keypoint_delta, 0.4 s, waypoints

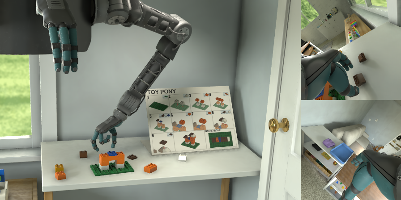R -178 180 958, 0 100 0, 41 0 -91, 96, tips 15 -12 123, 21 106 124, 4 106 125, -13 107 122. L -169 699 1800, 0 100 1, 90 -1 43, 56, tips 15 -11 124, 23 -82 125, 6 -83 125, -10 -40 66. Base. Camera 1535, 1 26 97, 100 -3 0

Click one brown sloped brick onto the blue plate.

R500500500 L497523501489499494510499505t500494500i500506500m500506500r500500500 B500500500
